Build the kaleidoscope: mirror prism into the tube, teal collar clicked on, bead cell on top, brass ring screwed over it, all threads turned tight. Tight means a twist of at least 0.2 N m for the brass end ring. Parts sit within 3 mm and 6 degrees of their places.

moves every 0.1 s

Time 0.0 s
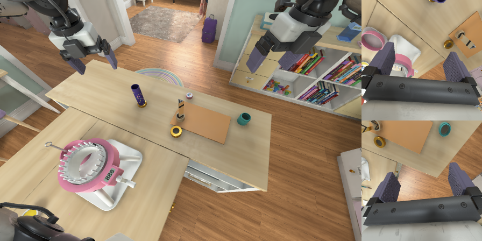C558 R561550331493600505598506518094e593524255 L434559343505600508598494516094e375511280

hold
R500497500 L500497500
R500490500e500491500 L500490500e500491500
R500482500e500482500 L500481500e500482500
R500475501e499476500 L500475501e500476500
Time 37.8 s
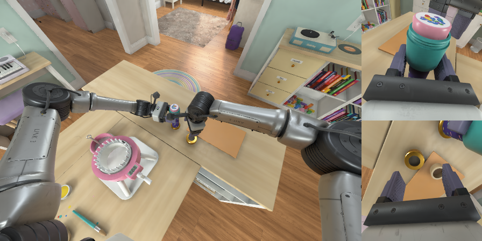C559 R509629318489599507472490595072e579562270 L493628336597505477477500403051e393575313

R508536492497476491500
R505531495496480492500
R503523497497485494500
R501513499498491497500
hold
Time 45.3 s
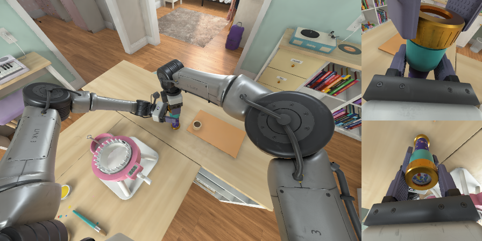C559 R490613337500600500519500402057e540547276 L493628336597505477477500403051e393576313

R500500501500554500500
R500500500500546500500
R500500500500535500510
R500500500500520500509
hold
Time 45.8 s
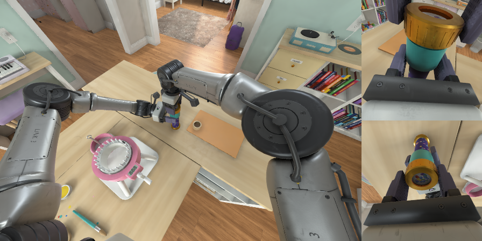C559 R490613337500600500459500409057e538545276 L493628336597505477477500403051e393576313

R500500500500501500500
hold
hold
R500501500500497500500
R500501500500485500500
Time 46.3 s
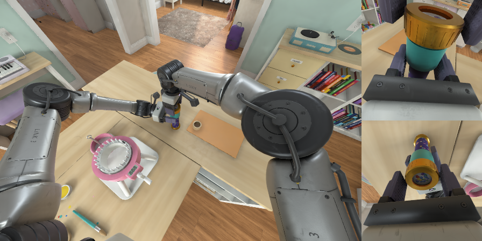C559 R490613337500600500462500408066e538545276 L493628336597505477477500403051e393576313

R500500500500470500500
R501500500500458500500
R500500500500451500500
R500500500500448500500
R500500500500448500500
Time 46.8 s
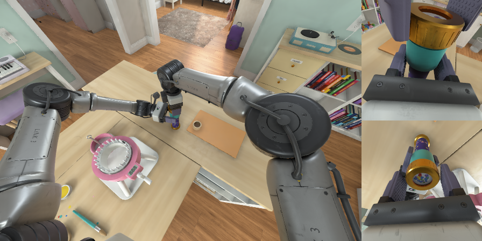C559 R490613337500600500539500408066e541548276 L493628336597505477477500403051e393576313

R500500500500448500500
R500500500500448500500
R500500499500447500500
R500500500500447500500
R500500500500447500500
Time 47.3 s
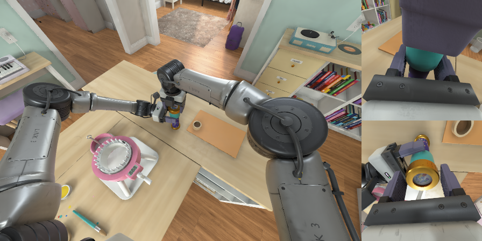C559 R490613337500600500597500476066e543552277 L493628336597505477477500403051e393576313

R500501500500449500500
R500500500500454500500
R500500500500461500500
R500500500500476500500
hold
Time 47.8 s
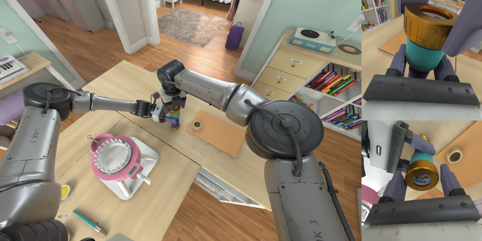C559 R490613337500600500592500539066e544555278 L493628336597505477477500403051e393576313

hold
hold
R500500500500500500485
hold
hold
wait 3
